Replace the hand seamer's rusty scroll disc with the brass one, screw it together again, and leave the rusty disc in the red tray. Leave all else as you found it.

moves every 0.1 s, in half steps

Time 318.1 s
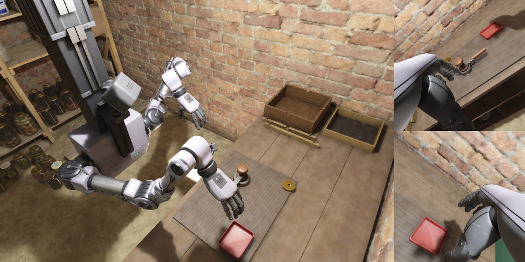C542 R512679362500600500578500437096t515488623i526605624m505606625r484606622l460602603e441693379 L479679470500600500422500563096t515512623i526395624m505394625r484394622l460398603e457654564

hold
R500498500 L500498500
R500494500e500494500 L500494500e500494500
R500486500e500486500 L500486500e503486500
R500478500e500480500 L500478500e503480500
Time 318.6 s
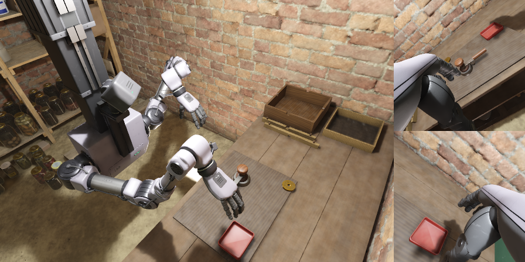C542 R512678362500600500578500437096t515488623i526605624m505606625r484606622l460602603e441692379 L479678470500600500422500563096t515512623i526395624m505394625r484394622l460398603e456652564

R500472500e500474500 L500472500e500472500
R500468500e500468500 L500468500e500466500
R500462500e500460500 L500462500e500460500
R500454500e500454500 L500454500e494452500
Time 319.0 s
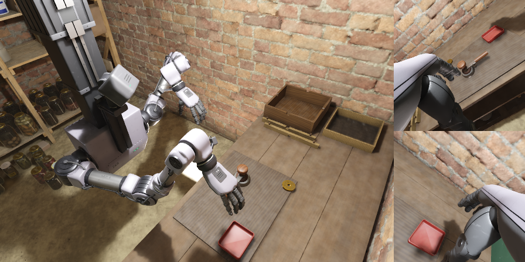C542 R512671362500600500578500437096t515488623i526605624m505606625r484606622l460602603e441685379 L478670470500600500422500563096t515512623i526395624m505394625r484394622l460398603e456645564

R500448500e500448497 L500448500e489448499
R500450500e500448497 L500450500e489448499
R500456500e500456500 L500456500e497456500
R500460500e500460500 L500460500e500460500
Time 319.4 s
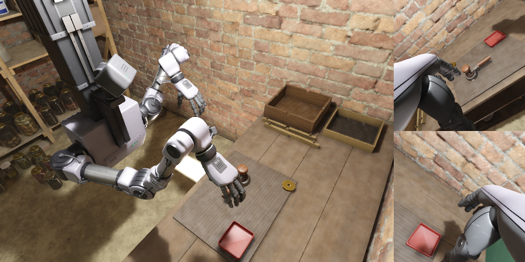C542 R512660362500600500578500437096t515488623i526605624m505606625r484606622l460602603e441674379 L479660470500600500422500563096t515512623i526395624m505394625r484394622l460398603e454634564

R500460500e500460500 L500462500e503462500
R500460500e500460500 L500460500e503460500
R500462500e500460500 L500460500e503458500
R500458500e500458500 L500456500e499456499
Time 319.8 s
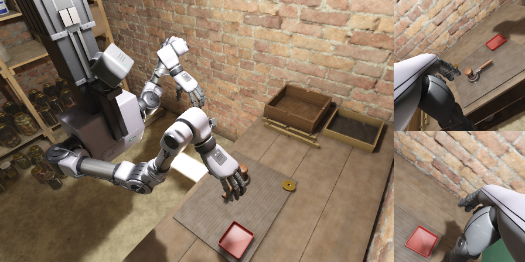C542 R512651362500600500578500437096t515488623i526605624m505606625r484606622l460602603e441665379 L479651470500600500422500563096t515512623i526395624m505394625r484394622l460398603e454625564

R500460500e500460500 L500460500e501460499
R500458500e500458500 L500460500e500458500
R500460500e500460500 L500460500e500460500
R500460500e500460500 L500460500e500460500
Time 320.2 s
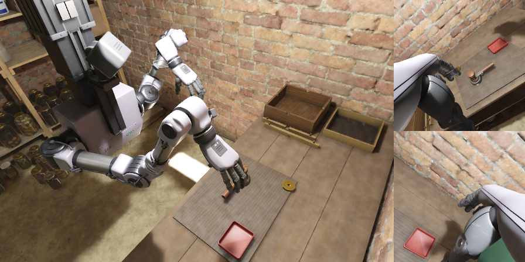C542 R512642362500600500578500437096t515488623i526605624m505606625r484606622l460602603e441656378 L479642470500600500422500563096t515512623i526395624m505394625r484394622l460398603e454616564

R500462500e500462500 L500462500e503462500
R500462500e500462500 L500462500e503460500
R500458500e500458500 L500458500e497456500
R500458500e500456500 L500458500e497456500
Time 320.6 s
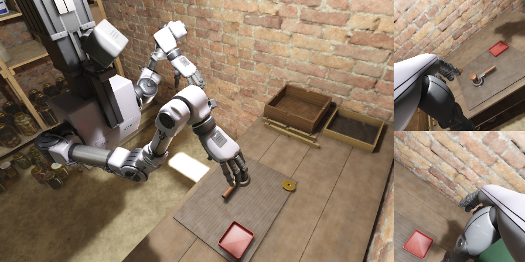C542 R512633362500600500578500437096t515488623i526605624m505606625r484606622l460602603e441647379 L479633470500600500422500563096t515512623i526395624m505394625r484394622l460398603e454607564

R500460500e500460500 L500460500e500460500
R500462500e500462500 L500462500e503462500
R500460500e500460500 L500460500e503462500
R500458500e500458500 L500458500e500458500
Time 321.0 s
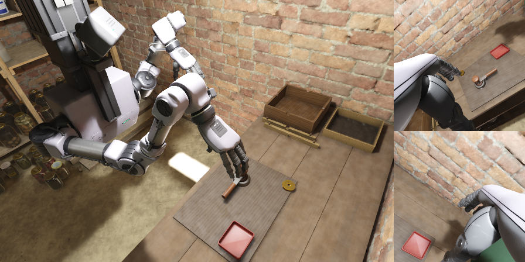C542 R512624362500600500578500437096t515488623i526605624m505606625r484606622l460602603e441638378 L479624470500600500422500563096t515512623i526395624m505394625r484394622l460398603e454599564

R500460500e500458500 L500460500e500458500
R500462500e500462500 L500462500e503462500
R500460500e500460500 L500460500e500460500
R500458500e500458500 L500460500e500458500
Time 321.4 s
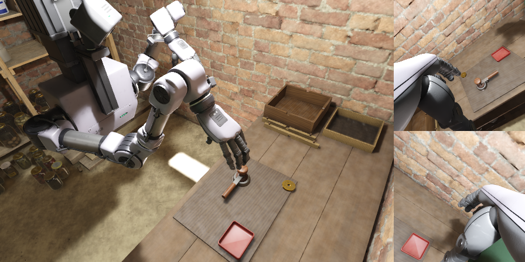C542 R512616362500600500578500437096t515488623i526605624m505606625r484606622l460602603e441630379 L479616470500600500422500563096t515512623i526395624m505394625r484394622l460398603e454590564

R500458500e500458500 L500458500e500458500
R500460500e500460500 L500460500e500460500
R500460500e500460500 L500460500e499458499
R500460500e500460500 L500460500e500460500
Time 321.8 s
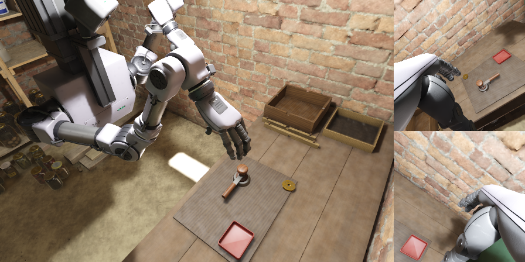C542 R512607362500600500578500437096t515488623i526605624m505606625r484606622l460602603e441621378 L479607470500600500422500563096t515512623i526395624m505394625r484394622l460398603e454581563

R500460500e500458500 L500458500e500458500
R500458500e500458500 L500458500e500458500
R500460500e500460500 L500460500e503460500
R500460500e500460500 L500460500e503462500
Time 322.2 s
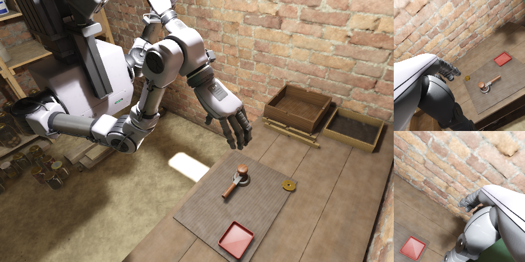C542 R512598362500600500578500437096t515488623i526605624m505606625r484606622l460602603e441612378 L479598470500600500422500563096t515512623i526395624m505394625r484394622l460398603e454572564

R500460500e500460500 L500460500e500460500
R500458500e500458500 L500458500e499458499
R500462500e500462500 L500462500e504462499
R500466500e500466503 L500468500e511468501
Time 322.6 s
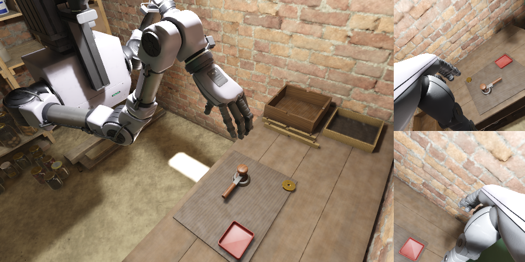C542 R512589362500600500578500437096t515488623i526605624m505606625r484606622l460602603e441603379 L479589470500600500422500563096t515512623i526395624m505394625r484394622l460398603e455563564

R500474500e500474503 L500476500e516476499
R500482500e500482503 L500482500e508482500
R500488500 L500486500e500488500
hold
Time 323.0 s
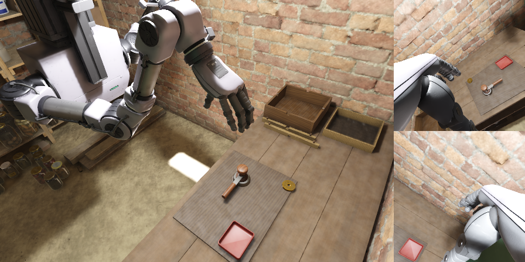C542 R512585362500600500578500437096t515488623i526605624m505606625r484606622l460602603e441599379 L479585470500600500422500563096t515512623i526395624m505394625r484394622l460398603e457560564

hold
hold
B498503496
B493511484
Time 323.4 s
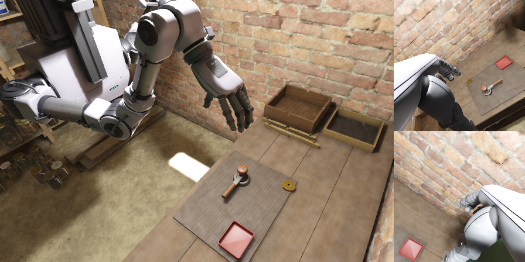C542 R512585362500600500577500437096t515488623i526605624m505606625r484606622l460602603e440599379 L479585470500600500423500563096t515512623i526395624m505394625r484394622l460398603e457559564

B486523466
B480534450
B476542440
B474545436
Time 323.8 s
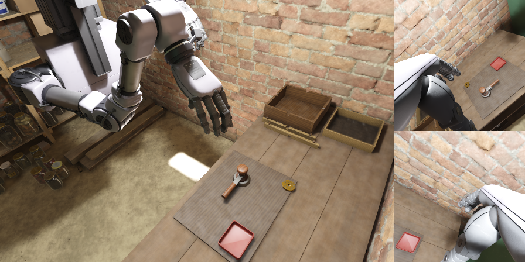C542 R499585361500600500566500425096t515488623i526605624m505606625r484606622l460602603e433599388 L484585473500600500434500575096t515512623i526395624m505394625r484394622l460398603e474559568

B474544436
B477540442
B481533452
B487523466
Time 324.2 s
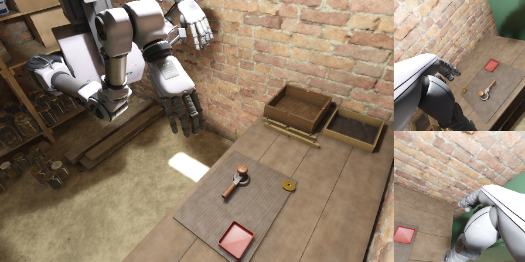C542 R486585362500600500553500415096t515488623i526605624m505606625r484606622l460602603e424599400 L489585475500600500447500585096t515512623i526395624m505394625r484394622l460398603e497559571

B494510484
hold
hold
hold
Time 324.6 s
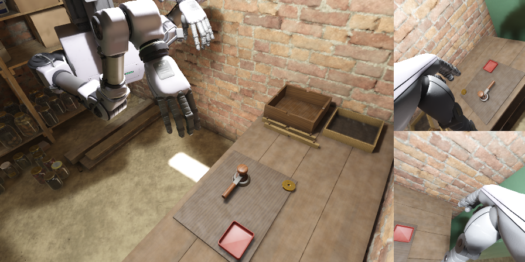C542 R485585362500600500552500414096t515488623i526605624m505606625r484606622l460602603e423599402 L490585475500600500448500586096t515512623i526395624m505394625r484394622l460398603e501559570

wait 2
R500500500
L500500500r500505501
Lr502528499l503515506
Lr505559477l510546501
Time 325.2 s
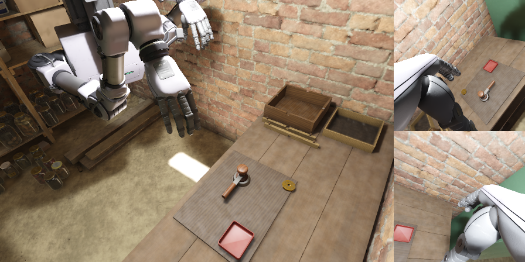C542 R485585362500600500552500415096t515488623i526605624m505606625r484606622l460602603e423599402 L490585475500600500448500586096t515512623i526395624m505394625r486412622l462407607e500559570

Lr504558451l513562477
Lr502534447l509546453
hold
hold
